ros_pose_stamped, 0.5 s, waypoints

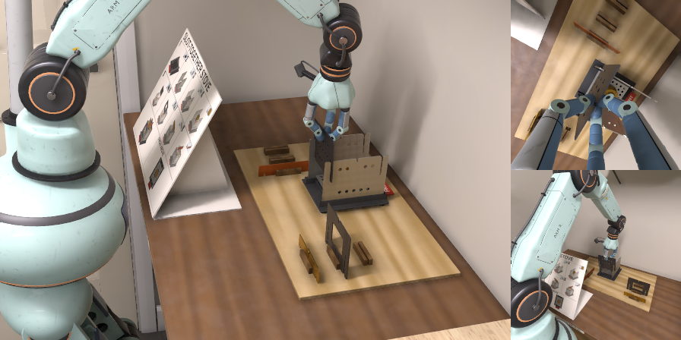R 510 -57 984, 1 17 -98, 100 -8 0, 0, tips 0 -9 147, 5 4 147, -6 4 146. Base. Camera -74 -1288 1697, 28 81 -51, 95 -32 1
pose: {position: {x: 0.5104, y: -0.0572, z: 0.9836}, orientation: {x: -0.732, y: -0.676, z: -0.063, w: 0.060}}
gripper: {position: 0.0000}
thumb: {thumb_x: 0.0000, thumb_y: -0.0088, thumb_z: 0.1466}
index: {index_x: 0.0048, index_y: 0.0038, index_z: 0.1467}
middle: {middle_x: -0.0062, middle_y: 0.0039, middle_z: 0.1461}
base: {forward: 0.0000, left: 0.0000, turn_left: 0.000}

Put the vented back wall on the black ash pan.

pose: {position: {x: 0.5099, y: -0.0612, z: 0.9608}, orientation: {x: -0.730, y: -0.674, z: -0.077, w: 0.081}}
gripper: {position: 0.0060}
thumb: {thumb_x: 0.0000, thumb_y: 0.0060, thumb_z: 0.1382}
index: {index_x: -0.0132, index_y: -0.0080, index_z: 0.1332}
middle: {middle_x: 0.0101, middle_y: -0.0058, middle_z: 0.1341}
